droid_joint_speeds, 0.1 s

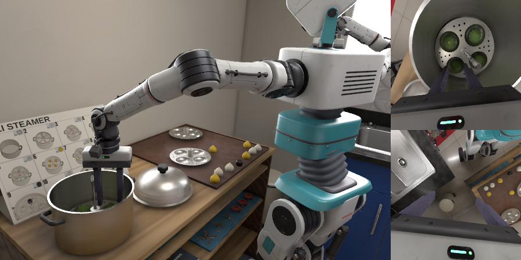R joints 146 75 -108 118 -59 116 -112, 300 -350 396, 0 0 -100, 34 94 0, 128. L joints 58 106 -91 82 105 -60 -54, 214 689 71, 0 0 -100, 43 90 0, 46. Torso joints 395. Base. Camera -519 868 558, 80 -51 -33, -52 -85 5

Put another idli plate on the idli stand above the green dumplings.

[-0.03, 0.04, -0.02, 0.07, -0.04, -0.05, 0.01, 0.00, 0.59, 0.26, 0.27, 0.21, -0.32, -0.80, 0.13, 0.64, 0.026, 0.000, 0.000, 0.00]
